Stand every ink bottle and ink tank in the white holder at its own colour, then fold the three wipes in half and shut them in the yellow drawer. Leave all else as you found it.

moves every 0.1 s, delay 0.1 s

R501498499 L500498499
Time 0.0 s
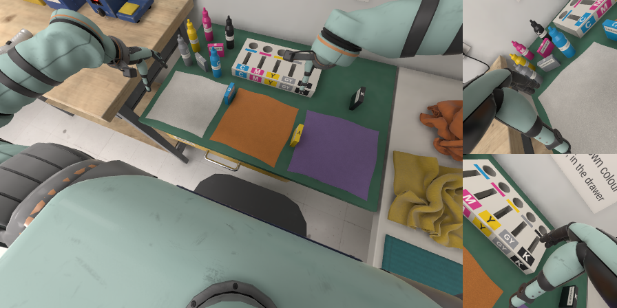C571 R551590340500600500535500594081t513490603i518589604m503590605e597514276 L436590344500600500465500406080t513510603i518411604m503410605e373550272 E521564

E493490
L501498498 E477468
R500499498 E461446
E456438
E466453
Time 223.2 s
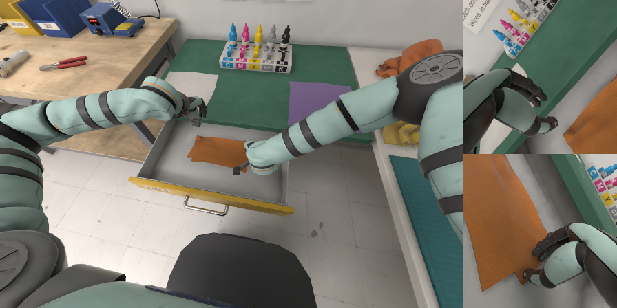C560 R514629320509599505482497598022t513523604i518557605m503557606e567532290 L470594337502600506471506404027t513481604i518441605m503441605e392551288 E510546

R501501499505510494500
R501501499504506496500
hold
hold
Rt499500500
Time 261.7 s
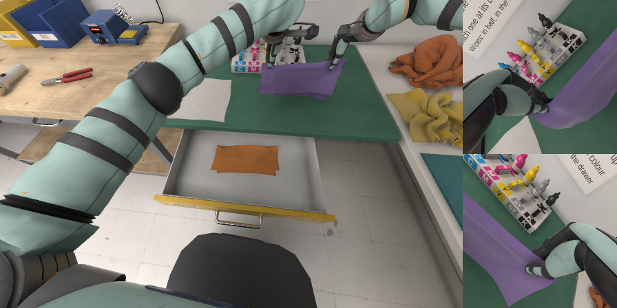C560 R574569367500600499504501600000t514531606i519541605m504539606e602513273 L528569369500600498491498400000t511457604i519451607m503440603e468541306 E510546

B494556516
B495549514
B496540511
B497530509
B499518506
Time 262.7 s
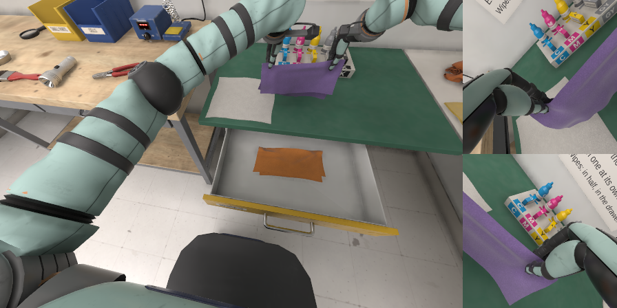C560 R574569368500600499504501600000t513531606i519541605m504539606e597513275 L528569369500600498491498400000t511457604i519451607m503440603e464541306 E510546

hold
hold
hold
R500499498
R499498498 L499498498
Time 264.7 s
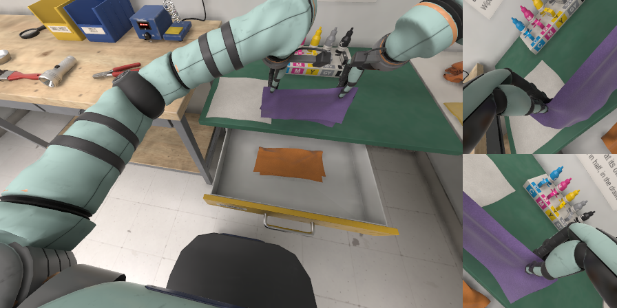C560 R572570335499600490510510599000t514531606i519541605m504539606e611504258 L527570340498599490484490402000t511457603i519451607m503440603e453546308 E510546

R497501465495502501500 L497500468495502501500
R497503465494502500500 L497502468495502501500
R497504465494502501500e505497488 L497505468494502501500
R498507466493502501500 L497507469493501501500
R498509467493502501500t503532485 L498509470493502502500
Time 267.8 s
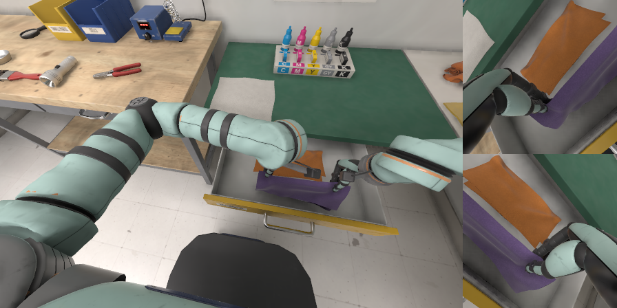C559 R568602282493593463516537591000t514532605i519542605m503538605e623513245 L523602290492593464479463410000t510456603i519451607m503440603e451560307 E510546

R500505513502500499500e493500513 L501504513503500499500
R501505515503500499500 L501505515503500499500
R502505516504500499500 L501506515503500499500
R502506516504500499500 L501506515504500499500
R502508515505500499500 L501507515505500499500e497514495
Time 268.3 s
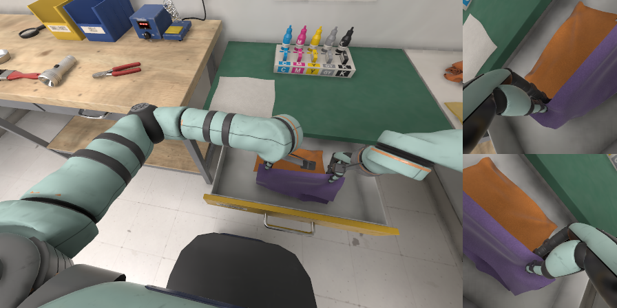C560 R569606290495595468517533593000t514532605i519542605m503538605e621514250 L524606298492594468478467408000t510456603i519451607m503440603e450563306 E510546

R501509514505500499500 L501508515505500499500
R501509514505500499500 L501509514505500499500
R502509514505500499500 L501510514505500498500
R502510513505500499500 L501510514505500498500
R501510512505500499500 L500510513505500499500
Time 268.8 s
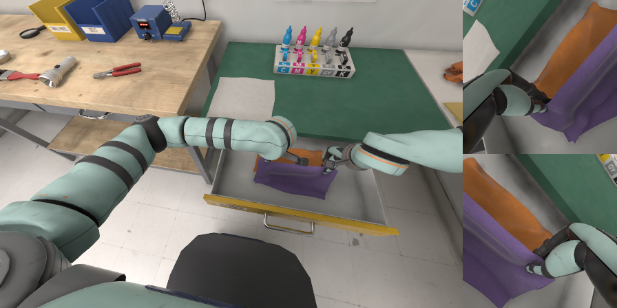C560 R570612299496597476518524595000t514532605i519542605m503538605e619518255 L525612306494597476478475406000t510456603i519451607m503440603e449570303 E510546

R501510512505500499500 L500511513505500499500
R501511512505500499500 L501511512505500498500
R502511512505500499500 L501511512505500498500
R502512511505500499500 L501512512505500499500
R501512511505500499500 L501512512506500499500
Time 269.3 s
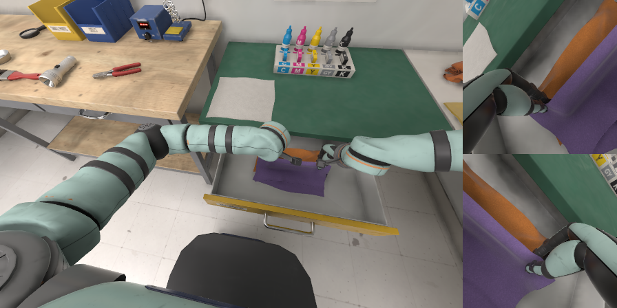C560 R571619306498599484518516597000t514532605i519541605m503538605e618524260 L527619314496599484477484404000t510456603i519451607m503440603e448575301 E510546

R501512512505500499500 L500512512505500498500
R501510513505500500500 L500511513504499498500
R502509512504500500500 L501509513504500499500
R502506510 L500506511503500500500
R501502507502500499500 L500503508
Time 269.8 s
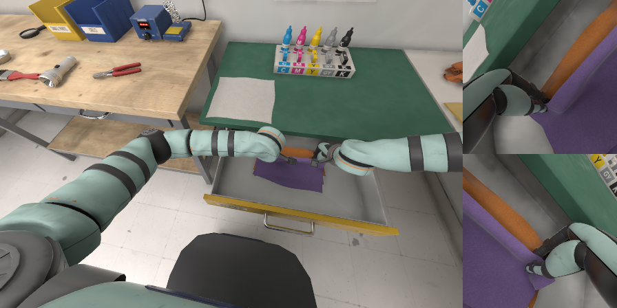C560 R572626313498600492518508598000t514532605i519541605m503538605e617530263 L528625321498600492477491403000t510456603i519452607m503440603e448578300 E510546

R500500503 L499500504501500499500
hold
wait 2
Rt502527487i497483492m501493496 Lt506480490i497521491
Rt500512495i499497498m500505499 Lt504498498i498509496m500501501
Rt499494498i500512500m500517500 Lt503518502i499492499m500501502
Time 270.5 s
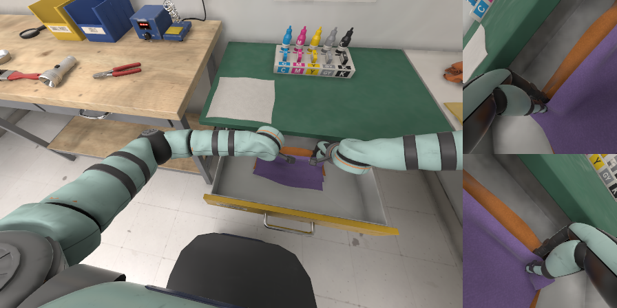C560 R572626315499600493518507598000t514532605i519541605m503538605e616531264 L528626323498600493477493403000t510456603i519452607m503440603e448578299 E510546

Rt499488499i500518500m500521500 Lt503525502i499488499
Rt499485499i499515498m501519500 Lt504526500i499486498m500500501
Rt500489500i499513499m500510500 Lt501516500i499492499
Ri499505500m500503500 Lt500506499i500498499
Rt500499501i500502501 Lt500501500
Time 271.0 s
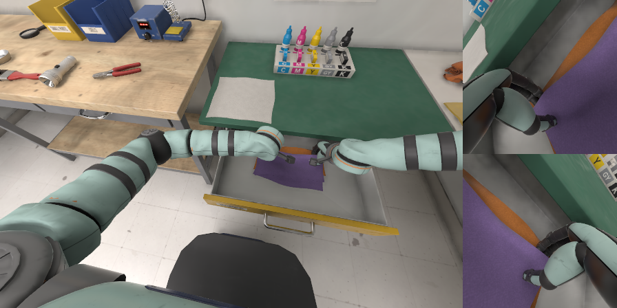C560 R573626315499600493518507598027t512520604i518558604m504560605e616531264 L528626323498600493477493403028t513481604i518440605m503440605e448578299 E510546

hold
Rt500501500
Rt500501500
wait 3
R499495499 L500495499
R499490498 L500490499501500500500
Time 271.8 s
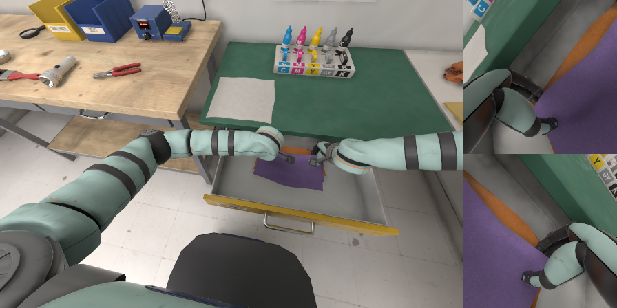C560 R573626315499600493518507598028t513519605i518560605m503560605e616531264 L528626323498600493477493403029t513482604i518440605m503440605e448578299 E510546

R499484497501500500500 L499485498502500500500
R499479496 L498480496
R498478496501500500500 L498477495501500500500
R498477495 L499477495
R498477496 L498478496
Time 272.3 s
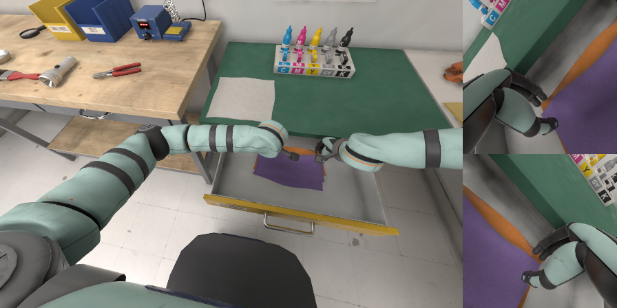C560 R572617313499600495518506598028t513519605i518560605m503560605e618526261 L528617321499600495477495403029t513482604i518440605m503440605e448575301 E510546

R498477498 L497477498
R496477499e498486497 L497477499
R496477500e498485497 L496477500e500493503
R495477501e497487498 L495477501e498488506
R494478503 L494479503
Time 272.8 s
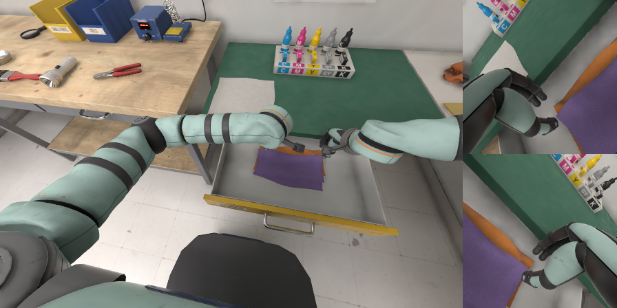C559 R571605313499600495518505598028t513519605i518560605m503560605e618518257 L526605321499600495477495403029t513482604i518440605m503440605e447570303 E510546

R492479506 L493478505
R491480507 L491480507
R491483507 L491483507
R493488505 L493488505
R496492502 L496492502
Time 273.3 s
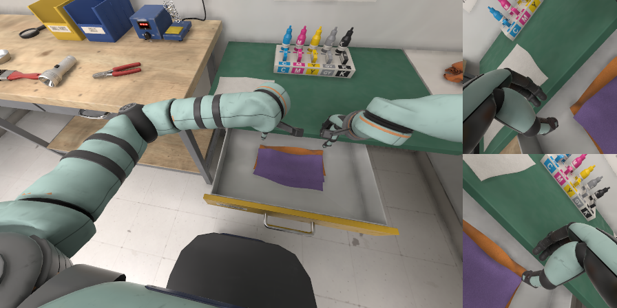C560 R567595316499600495518506598028t513519605i518560605m503560605e616512257 L522595325498600495477495403029t513482604i518440605m503440605e444563306 E510546

R498496500 L498496500
hold
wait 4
R500499500 L500499500
hold
hold
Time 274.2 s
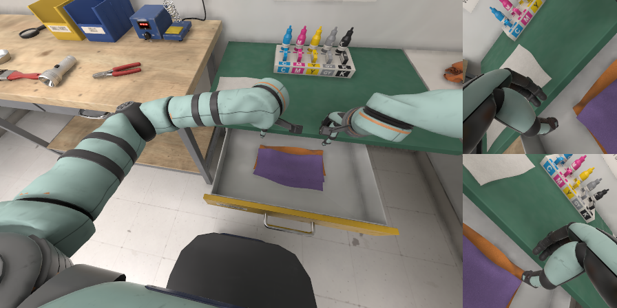C560 R567594317499600494518506598028t513519605i518560605m503560605e615511257 L522594325498600495477495403029t513482604i518440605m503440605e443562306 E510546

R499498499
hold
R497498503t500494500i500505500m500505501 L496498503t500506500i500493500m500493500
R493498510t500489500i500511500m500511501 L492498510t500512500i500488500m500488500
R488499518t500484500i500516500m500516500 L488498517t500517500i500483500m500483500
R485499524500499500500t500486500i500514500m500514500 L484499523
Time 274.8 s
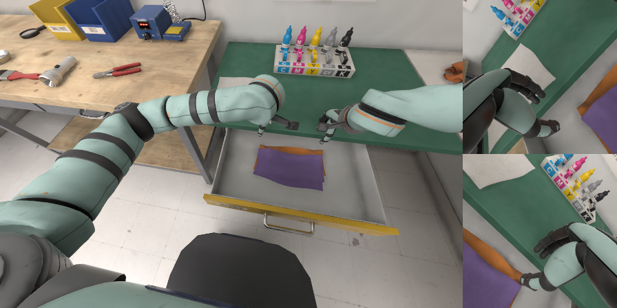C560 R565594319499600494518506598036t513515605i518564606m503564606e614512260 L521594328498600495477495403038t513486604i518435605m503435605e442562306 E510546

R483498526 L482499526500499500500t500508500i500493500
R483497527 L481498527
R484498527 L481498526
R483498526 L482498526
R483498526 L482498526
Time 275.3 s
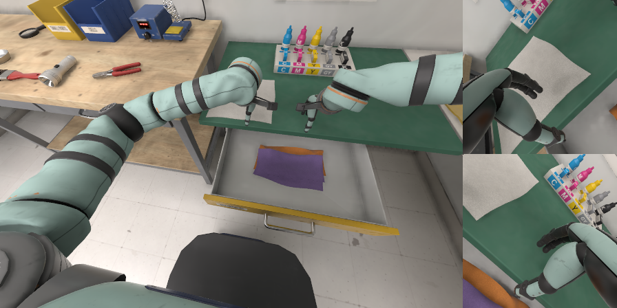C560 R556594335499600494517506598064t513501605i518578606m503578606e604513270 L510594343498600495478494403064t513499604i518423605m503422605e435562305 E510546

R484499527 L483499526500499499500
R484498527 L482499527
R484498527501499500500 L482498527500500500500
R484498526 L483498526
R484498526 L483498526
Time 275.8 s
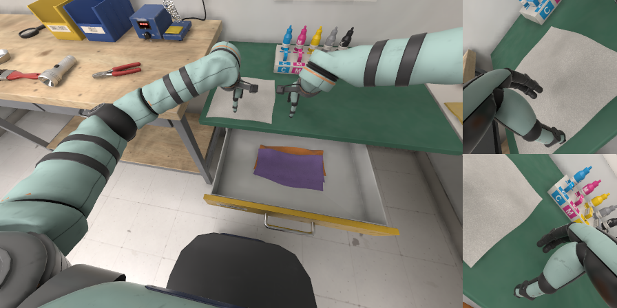C560 R547594351499600494516506598064t513501605i518578606m503578606e592517280 L501594359499600494478494403064t513499604i518423605m503422605e430562305 E510546

R483499526 L483498526
R484499526 L483499526
R484499526 L483499526
R484500526 L484499526
R485505525 L485505524
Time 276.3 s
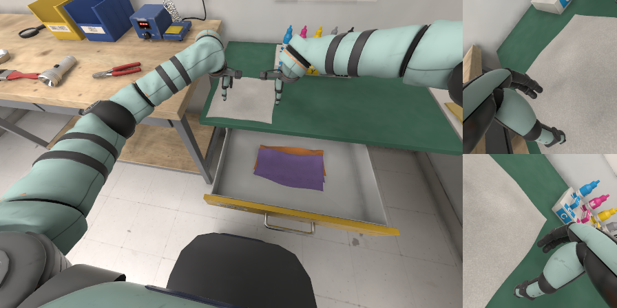C560 R538594366499600494516506598064t513501605i518578606m503578606e578524287 L491594374499600494478494403064t513499604i518423605m503422605e430560305 E510546

R487512522 L486513522
R489514517 L489514517
R493512511 L493511510
R497506505 L496505505
hold
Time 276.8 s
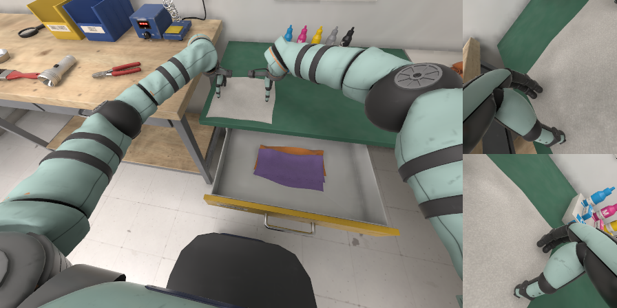C560 R531601376499600494516506598064t513501605i518578606m503578606e562536290 L485601384499600494478494403064t513499604i518423605m503422605e434560305 E510546

L500498498
R501499497500500500500
hold
hold
R501498498
L501498498
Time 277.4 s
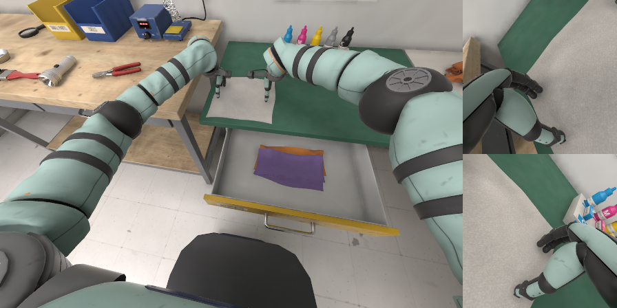C560 R531601377499600494516506598064t513501605i518578606m503578606e560538291 L485601384499600494478494403064t513499604i518423605m503422605e434561305 E510546

L502497498
L502497498
hold
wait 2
R501501497 L501501498
R501504496 L502504497
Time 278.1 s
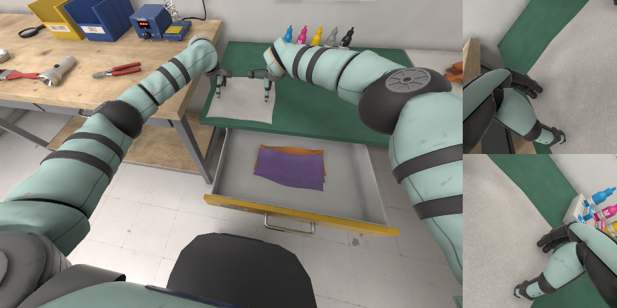C560 R531601377499600494516506598064t513501605i518578606m503578606e560538291 L485601384499600494478494403064t513499604i518423605m503422605e434561306 E510546

R500504496 L502505497
R500503496 L502504498
R500503497 L501503498
hold
R501501498m501499500
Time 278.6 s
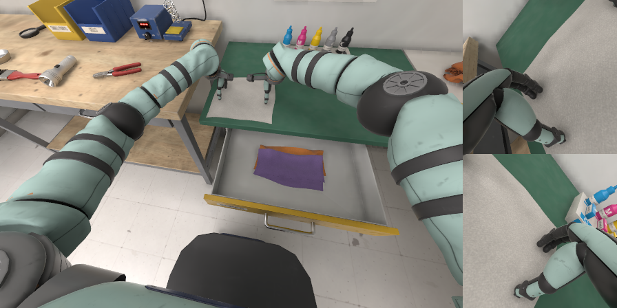C560 R531604377499600495516505599065t513501605i518578606m503578605e560539291 L486603384499600495479495402064t513499604i518423605m502422605e435562306 E510546

Lm502501501
L500501499
hold
R500500495 L500501497
R500500493 L500501495
R499500492 L500500493
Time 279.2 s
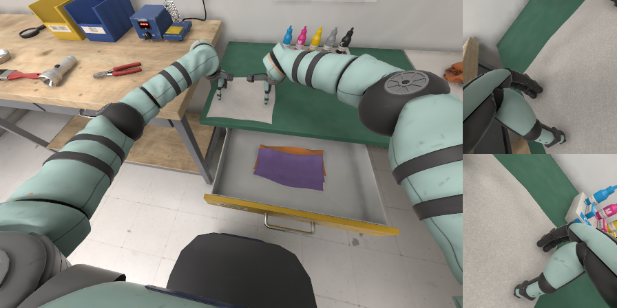C560 R531604376499600495516505599066t513501605i518578606m504580605e561539291 L486603384499600495479495402065t513499604i518423605m503421605e434562306 E510546

R499499491m500496501 L500500491
R499499490 L500500490m502504501
R499499490m500494501 L499500490m502506501
R499500490m500493501 L499500491m501507501
R500499490m500492501 L499500491m500508500
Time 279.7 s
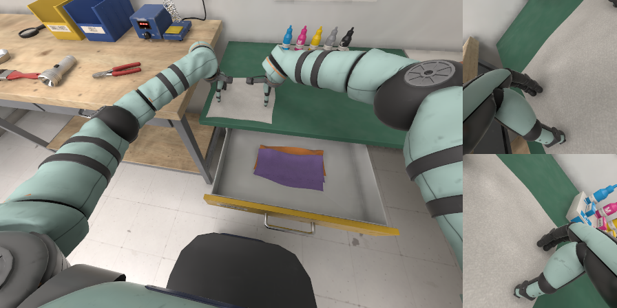C560 R531603373499600495516505599066t513501605i518578606m504582605e564536290 L485603381499600495479495402067t513499604i518423605m504417605e431563304 E510546

Rm500492500 Lm500509500
R500500496m500493500 Lm500509500
Lm500508500
Lm499508500
Rm500496500
hold
